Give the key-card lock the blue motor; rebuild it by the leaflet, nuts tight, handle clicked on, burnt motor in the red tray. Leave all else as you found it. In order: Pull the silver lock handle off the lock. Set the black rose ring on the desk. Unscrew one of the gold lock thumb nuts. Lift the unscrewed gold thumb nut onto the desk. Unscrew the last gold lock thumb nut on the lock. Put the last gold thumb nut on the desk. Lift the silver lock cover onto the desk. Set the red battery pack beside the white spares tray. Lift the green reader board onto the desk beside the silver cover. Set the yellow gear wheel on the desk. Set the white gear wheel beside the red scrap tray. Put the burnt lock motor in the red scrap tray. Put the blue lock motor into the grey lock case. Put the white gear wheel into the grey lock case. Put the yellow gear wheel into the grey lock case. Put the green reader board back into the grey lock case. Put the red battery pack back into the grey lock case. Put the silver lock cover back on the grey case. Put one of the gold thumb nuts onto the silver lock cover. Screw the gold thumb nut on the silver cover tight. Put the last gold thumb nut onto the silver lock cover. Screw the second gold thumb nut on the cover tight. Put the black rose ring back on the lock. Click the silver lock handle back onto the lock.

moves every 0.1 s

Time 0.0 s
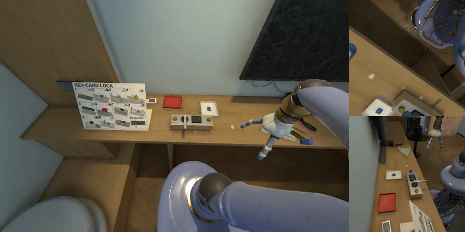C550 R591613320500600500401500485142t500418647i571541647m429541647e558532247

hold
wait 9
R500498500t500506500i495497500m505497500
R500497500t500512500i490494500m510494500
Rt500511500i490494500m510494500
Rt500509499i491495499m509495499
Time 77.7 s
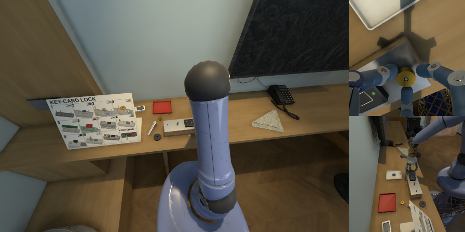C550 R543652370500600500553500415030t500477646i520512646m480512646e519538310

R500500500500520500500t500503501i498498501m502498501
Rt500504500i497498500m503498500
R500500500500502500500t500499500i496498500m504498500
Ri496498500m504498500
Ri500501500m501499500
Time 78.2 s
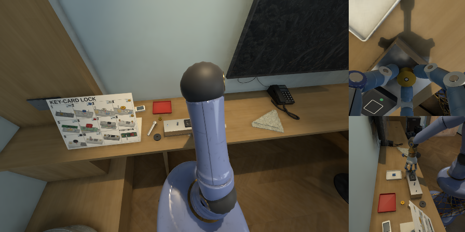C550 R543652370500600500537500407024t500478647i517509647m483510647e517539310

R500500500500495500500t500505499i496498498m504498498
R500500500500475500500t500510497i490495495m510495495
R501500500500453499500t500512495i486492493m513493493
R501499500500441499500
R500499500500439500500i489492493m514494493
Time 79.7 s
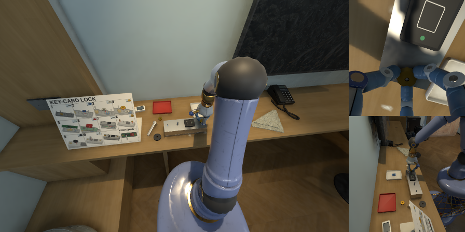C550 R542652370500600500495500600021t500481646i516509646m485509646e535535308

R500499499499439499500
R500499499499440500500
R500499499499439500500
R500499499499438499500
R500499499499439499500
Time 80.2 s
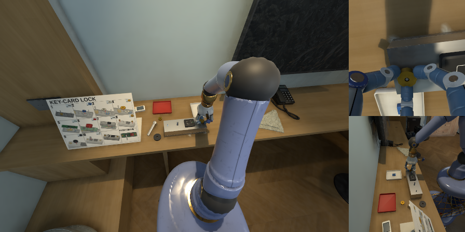C550 R542651370500600500407500538021t500481646i516509646m484509646e541535307

R500499499499440500500
R500499499499438500500
R500499499499438499500i488492493
R500499499499440499500
R500500499499442500500t500507497i491494495m511496495
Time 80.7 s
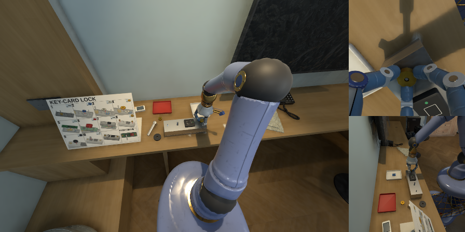C550 R542651370501600500425500433021t500481646i515509646m484509646e546535307

R501500499500461500500t500503499i497498499m504499499
R500500500500485500500t500499500i501500500m500501500
R500500500500519500500t500499500i502500500m499501500
R500500500500546500500t500499500i502501500
R500500500501559500500t500498500i502501500m498501500
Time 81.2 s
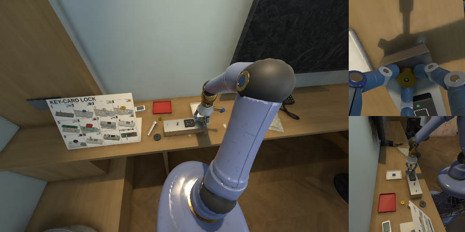C550 R542651370500600500427500432025t500479646i518510646m482510646e546535307

R500499500501561500500t500496500i503502500m497502500
R500499500501560501500t500497500m497502500
R500500500501561501500i503502500m497502500
R500500500501561500500t500499500m498501500
R500500500501561500500t500499500
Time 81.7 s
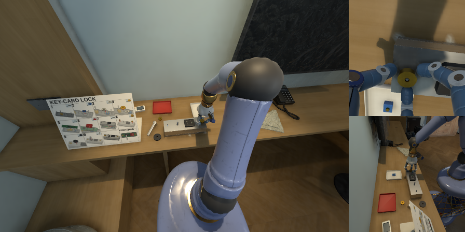C550 R542651370500600500407500535033t500476646i521512646m478513646e541535307

R500500500501561501500t500499500i501501500
R501500500500560501500t500499500
R500499500500561501500e486501502
R500500500501561500500
R500500500501561500500
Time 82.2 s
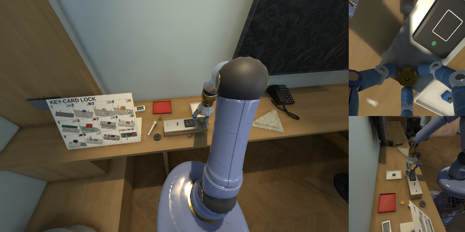C550 R542651370500600500491500600035t500474646i522513646m478513647e535535308

R500500500501561501500
R500500500501561501500
R500500500500561500500
R500499500500561500500
R500499500501560501500
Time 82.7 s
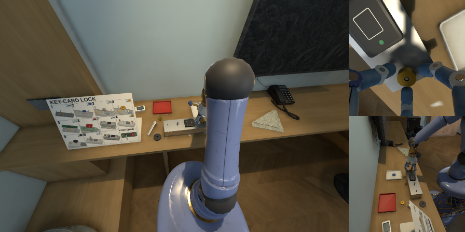C550 R542651370500600500579500561035t500474646i522513646m478513647e529536309

R500500499501560501500
R501501500500561500500
R500500500500562500500
R500500500500560500500t500501500i499499500m501499500
R500500499500561500500t500503499i497498499m504497498
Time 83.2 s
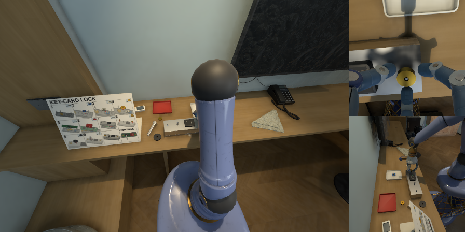C550 R543651370500600500584500445035t500474646i522513646m478513646e522537310

R500500500501557500500t500501500i499499500m502499500
R500500500501540500500t500504501i497498501m503498501
R500500500500520500500t500503501m502499501
R500500500500507500500t500505500i496498500m504498500
Rt500506500i495497500m505497500
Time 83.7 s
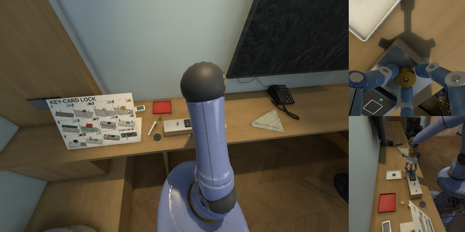C550 R543652370500600500537500407026t500479647i518511647m482510647e517539310

Rt500501500i495497500m502499500
Ri496497500m500500499
R500500500500496500500t500506497i495497497m506496497
R500500500499475500500t500510496i492495495m511494495
R500500500499453500500t500511496i491495495m512493495
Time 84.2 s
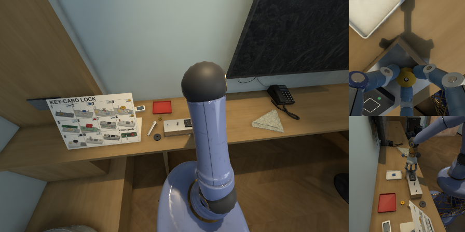C550 R543652370500600500551500414022t500481647i515510647m483509647e518538310

R500499500499442500500i491493495
R501499500500439500500t500510496i490492494m513494494
R501499500500438500500t500512495i488491493m515493493
R500499500500438500500m515493492
R500499500500438500500
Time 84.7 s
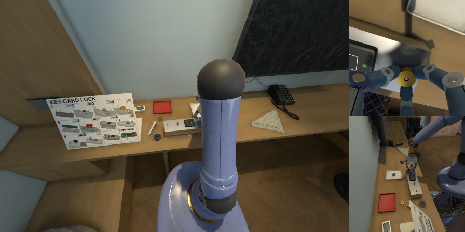C550 R542652370500600500600500494021t500481647i515509646m484508647e526536309

R500499500500439500500
R500499500499439500500
R500499500499439500500
R500499500500439500500
R500499500500439500500
